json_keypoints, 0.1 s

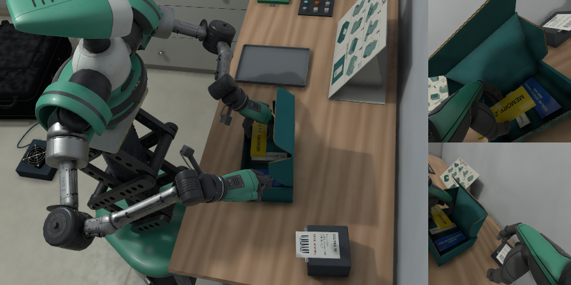R 535 -262 255, 9 24 -97, 82 54 21, 64, tips 15 7 125, 24 86 126, 7 87 126, -10 40 66, -21 39 59. L 492 21 121, -2 -2 -100, -98 -18 2, 42, tips 15 -17 124, 24 -74 125, 7 -74 125, -10 -43 56, -22 -41 51. Base. Camera 744 -859 1290, -26 56 -79, 95 29 -11
{"right": {"points": [524.4, -290.0, 370.6, 500.9, -284.3, 245.8, 569.6, -238.8, 263.3], "thumb": [14.6, 7.3, 124.5], "index": [23.7, 86.3, 125.7], "middle": [6.7, 86.8, 125.7], "ring": [-9.7, 40.0, 66.0], "little": [-21.4, 39.5, 59.2]}, "left": {"points": [494.3, 23.1, 240.8, 461.9, 15.8, 121.4, 522.8, 26.8, 120.2], "thumb": [15.2, -16.7, 124.4], "index": [23.5, -73.6, 125.4], "middle": [6.6, -73.6, 125.1], "ring": [-10.0, -43.1, 55.8], "little": [-21.8, -41.5, 50.9]}, "base": [0.0, 0.0, 0.000]}

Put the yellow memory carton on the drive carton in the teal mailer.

{"right": {"points": [524.2, -289.8, 370.9, 500.6, -284.2, 246.0, 569.5, -238.5, 263.7], "thumb": [14.6, 7.1, 124.5], "index": [23.7, 86.5, 125.7], "middle": [6.7, 86.9, 125.8], "ring": [-9.8, 40.2, 65.4], "little": [-21.3, 39.4, 58.9]}, "left": {"points": [519.8, -14.5, 235.7, 495.5, -20.9, 116.0, 541.7, -12.6, 115.4], "thumb": [15.8, -28.4, 122.7], "index": [22.8, -67.1, 124.4], "middle": [6.4, -67.1, 123.4], "ring": [-10.2, -43.4, 55.6], "little": [-21.4, -41.5, 50.8]}, "base": [-0.1, 0.0, 0.000]}
